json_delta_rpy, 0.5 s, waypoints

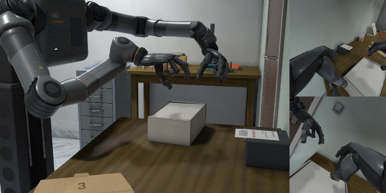R 513 76 985, 52 15 -84, 85 7 53, 53, tips 16 12 124, 27 82 125, 6 82 125, -13 41 66. L 590 224 980, -17 -61 -78, -92 37 -9, 80, tips 17 0 125, 28 -97 125, 6 -96 125, -13 -40 66. Base. Camera 869 -1020 1192, -39 89 -22, 92 40 -1

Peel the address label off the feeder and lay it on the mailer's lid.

{"right": {"position": {"x": 86.8, "y": -73.2, "z": 46.7}, "rotation": {"roll": 5.8, "pitch": -4.7, "yaw": 5.2}, "grip": 0.42, "thumb": {"thumb_x": 0.9, "thumb_y": 10.1, "thumb_z": -0.5}, "index": {"index_x": -0.2, "index_y": -5.6, "index_z": 0.0}, "middle": {"middle_x": 0.0, "middle_y": -6.1, "middle_z": -0.5}, "ring": {"ring_x": 0.0, "ring_y": 0.0, "ring_z": -0.9}}, "left": {"position": {"x": 11.0, "y": -20.4, "z": 26.7}, "rotation": {"roll": 1.5, "pitch": -10.5, "yaw": 2.1}, "grip": 0.74, "thumb": {"thumb_x": 0.1, "thumb_y": -3.0, "thumb_z": -0.9}, "index": {"index_x": -0.3, "index_y": 5.2, "index_z": -0.4}, "middle": {"middle_x": 0.0, "middle_y": 8.3, "middle_z": -0.1}, "ring": {"ring_x": 0.0, "ring_y": 0.0, "ring_z": 1.4}}}
